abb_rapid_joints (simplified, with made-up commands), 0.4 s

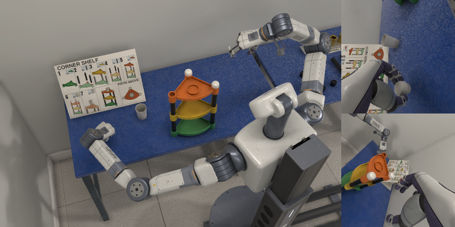R joints 113 45 -53 112 106 -88 3, 410 -112 477, 36 0 -93, 34 93 13, 60, tips 15 9 124, 24 84 125, 7 84 125, -10 40 66, -21 39 59. L joints 43 61 -25 64 98 -75 -97, 602 517 78, 41 11 -90, -26 97 0, 28, tips 15 -23 124, 24 -67 126, 7 -66 125, -10 -40 62, -21 -40 56. Torso joints 553. Base. Camera -434 703 1632, 51 -28 -81, -52 -86 -3
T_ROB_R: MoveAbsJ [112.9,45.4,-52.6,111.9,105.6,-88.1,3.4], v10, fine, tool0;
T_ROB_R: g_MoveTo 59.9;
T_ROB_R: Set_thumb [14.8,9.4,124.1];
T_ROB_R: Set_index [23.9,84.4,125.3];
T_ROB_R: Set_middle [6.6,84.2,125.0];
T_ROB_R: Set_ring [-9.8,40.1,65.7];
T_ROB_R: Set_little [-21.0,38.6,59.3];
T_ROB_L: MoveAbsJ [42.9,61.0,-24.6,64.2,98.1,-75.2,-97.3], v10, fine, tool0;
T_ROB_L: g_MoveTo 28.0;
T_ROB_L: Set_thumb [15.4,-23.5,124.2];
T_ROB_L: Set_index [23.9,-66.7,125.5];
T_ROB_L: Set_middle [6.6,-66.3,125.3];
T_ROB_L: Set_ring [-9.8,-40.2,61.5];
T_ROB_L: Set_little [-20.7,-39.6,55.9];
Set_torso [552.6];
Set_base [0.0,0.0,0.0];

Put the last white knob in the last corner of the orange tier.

T_ROB_R: MoveAbsJ [112.9,45.4,-52.6,111.8,105.6,-88.2,3.3], v10, fine, tool0;
T_ROB_R: g_MoveTo 60.1;
T_ROB_R: Set_thumb [14.8,9.2,124.1];
T_ROB_R: Set_index [23.9,84.6,125.3];
T_ROB_R: Set_middle [6.8,84.2,125.0];
T_ROB_R: Set_ring [-9.9,40.2,65.7];
T_ROB_R: Set_little [-20.7,38.6,59.3];
T_ROB_L: MoveAbsJ [45.9,67.8,-24.7,81.3,100.0,-77.3,-80.8], v300, fine, tool0;
T_ROB_L: g_MoveTo 13.5;
T_ROB_L: Set_thumb [16.4,-37.6,121.2];
T_ROB_L: Set_index [22.8,-58.9,123.7];
T_ROB_L: Set_middle [6.4,-59.5,123.2];
T_ROB_L: Set_ring [-9.8,-41.1,56.8];
T_ROB_L: Set_little [-20.9,-39.9,53.2];
